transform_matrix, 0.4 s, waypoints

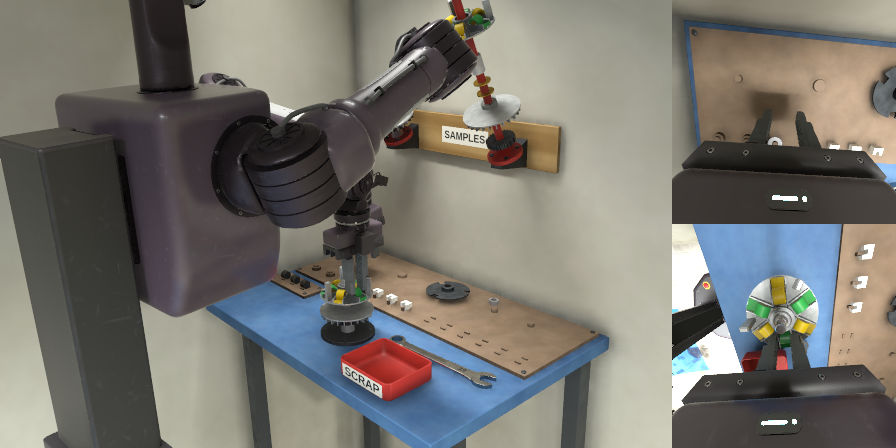R 424 28 964, 0 0 -100, 99 -13 0, 18. L 663 213 923, 21 -2 -98, -12 -99 0, 34. Base. Camera -411 -786 1472, 66 68 -31, 70 -71 -5
right matrix: 0.127 0.992 0.003 0.424 0.992 -0.127 -0.004 0.028 -0.004 0.003 -1.000 0.964; gripper: 0.018
left matrix: 0.970 -0.124 0.208 0.663 -0.122 -0.992 -0.025 0.213 0.210 -0.001 -0.978 0.923; gripper: 0.034
base: 0.000 0.000 0.000

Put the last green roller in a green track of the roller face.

right matrix: 0.300 0.952 0.068 0.451 0.953 -0.302 0.032 0.026 0.051 0.055 -0.997 1.013; gripper: 0.041
left matrix: 0.970 -0.124 0.209 0.662 -0.121 -0.992 -0.024 0.213 0.210 -0.002 -0.978 0.924
